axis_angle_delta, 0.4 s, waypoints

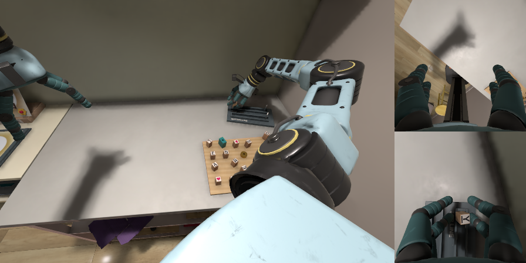R 397 -639 856, 39 26 -88, 56 -83 0, 25, tips 19 -21 131, 19 21 131, -19 21 131, -19 -21 131. L 513 -31 1122, 0 0 -100, 0 -100 0, 112, tips 19 66 131, 19 -66 131, -19 -66 131, -19 66 131. Base. Camera 106 -60 1355, 44 -48 -76, -74 -68 0

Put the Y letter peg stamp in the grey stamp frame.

right position: 0.1 -0.3 0.6; rotation: 0.06 0.06 -1.00 1.1; gripper: 1.3; thumb: 0.0 0.6 0.0; index: 0.0 -0.7 0.0; middle: 0.0 -0.7 0.0; ring: 0.0 0.7 0.0
left position: 0.0 0.0 0.0; rotation: -0.88 -0.48 0.02 0.1
base: 0.0 0.0 0.1
